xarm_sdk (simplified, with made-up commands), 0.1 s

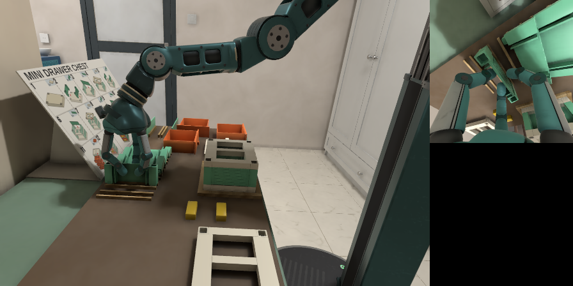R 512 359 62, -4 3 -100, -62 -79 0, 23, tips 0 -19 153, 17 10 152, -17 10 152. Base. Camera 138 769 345, 35 -86 -38, -92 -40 5
arm.set_servo_cartesian([511.6, 358.6, 61.7, -179.9, 3.1, -38.0])
arm.set_gripper_position(132)
arm.move_thumb(0.0, -19.5, 152.6)
arm.move_index(17.3, 10.0, 152.2)
arm.move_middle(-17.2, 9.9, 152.1)
base.move(0.0, 0.0, 0.0)

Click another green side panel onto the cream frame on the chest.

arm.set_servo_cartesian([511.4, 358.6, 61.7, -180.0, 3.0, -38.0])
arm.set_gripper_position(125)
arm.move_thumb(0.0, -17.9, 152.6)
arm.move_index(16.4, 9.5, 152.2)
arm.move_middle(-16.3, 9.3, 152.1)
base.move(0.2, 0.0, 0.0)
